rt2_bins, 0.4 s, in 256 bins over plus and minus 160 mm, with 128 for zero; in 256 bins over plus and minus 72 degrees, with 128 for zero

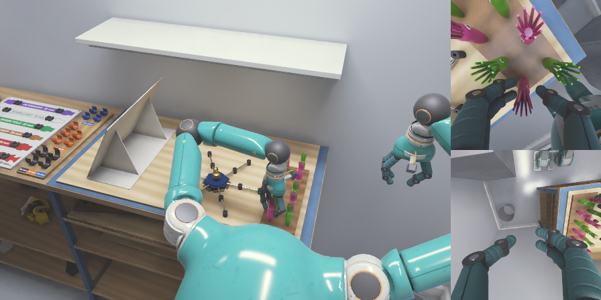R 358 -272 330, 16 1 -99, 0 100 1, 31, tips 0 -25 145, 12 24 147, -12 23 147. L 357 59 87, 0 0 -100, -66 -75 0, 30, tips 0 25 145, 12 -22 147, -12 -22 147. Base. Camera -486 -124 975, 74 30 -60, 38 -92 0

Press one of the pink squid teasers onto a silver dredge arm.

0 128 128 128 128 128 128 192 128 128 128 128 128 128 128 128 128 128 128 123 128 128 128 221 128 124 129 128 132 128 128 132 128 128 128 128
